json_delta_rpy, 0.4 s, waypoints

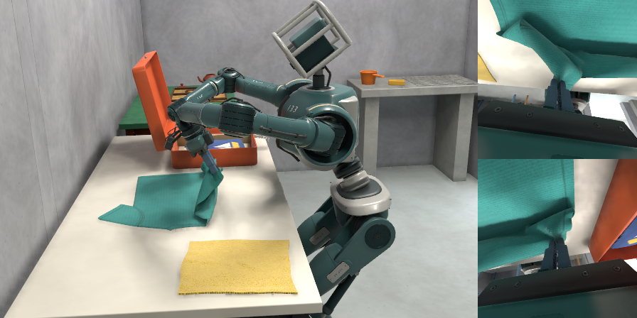R 388 -175 75, -49 -3 -87, 5 -100 1, 4. L 375 112 131, -44 0 -90, -12 -99 6, 4. Base. Camera 370 1760 688, -4 -95 -31, -100 5 -3

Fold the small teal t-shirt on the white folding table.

{"right": {"position": {"x": -26.7, "y": -1.7, "z": 0.6}, "rotation": {"roll": 0.4, "pitch": -7.9, "yaw": 0.0}}, "left": {"position": {"x": -54.5, "y": -2.3, "z": -1.1}, "rotation": {"roll": 1.2, "pitch": -3.4, "yaw": 10.8}, "grip": 0.02}}
